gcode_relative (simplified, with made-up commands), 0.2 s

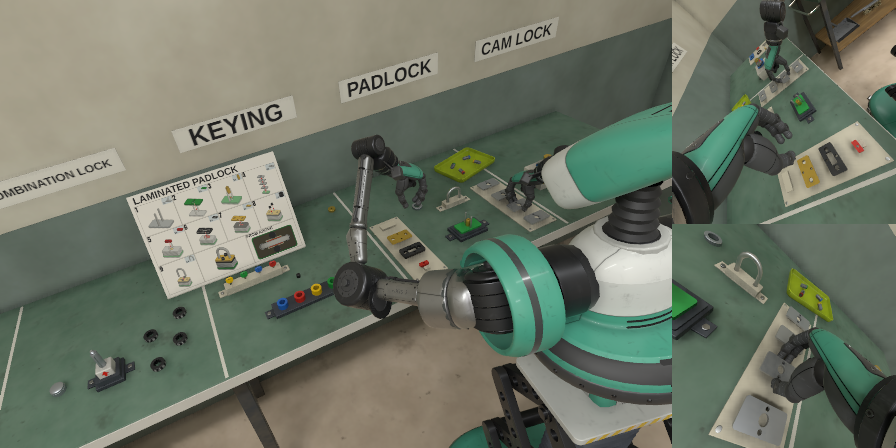R 554 -161 881, 0 -1 -100, 98 20 -1, 31, tips 15 24 124, 23 70 125, 6 70 125, -10 42 56, -22 41 51. L 512 199 1020, 1 0 -100, -20 98 -1, 19, tips 15 -30 124, 24 -64 126, 6 -64 125, -10 -40 66, -22 -39 59. Camera -357 510 1701, 78 -9 -62, -22 -97 -13

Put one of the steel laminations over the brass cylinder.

T1 G91 G1 X0.3 Y0.0 Z8.7 A0.0 B0.0 C0.0 S16.5
T1 M100 (ring) -0.9 0.7 -0.5
